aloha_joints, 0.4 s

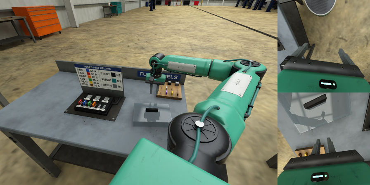R joints 83 107 -88 107 -89 85 -110, 344 -659 105, 1 0 -100, 94 34 1, 24. L joints 128 39 -98 108 -57 97 -111, 479 147 373, 0 0 -100, 0 100 0, 110. Torso joints 622. Base. Head -58 37. Camera 99 -76 577, 42 -68 -61, -85 -53 0
[2.226, 0.675, -1.702, 1.880, -1.001, 1.687, -1.935, 1.00, 1.456, 1.872, -1.534, 1.873, -1.559, 1.479, -1.918, 0.22, 0.622, 0.000, 0.000, 0.000, -1.016, 0.649]

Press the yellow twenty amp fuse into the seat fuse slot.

[2.225, 0.676, -1.702, 1.881, -1.002, 1.686, -1.935, 1.00, 1.457, 1.947, -1.556, 1.682, -1.540, 1.465, -2.185, 0.22, 0.623, 0.000, 0.000, 0.000, -1.016, 0.649]
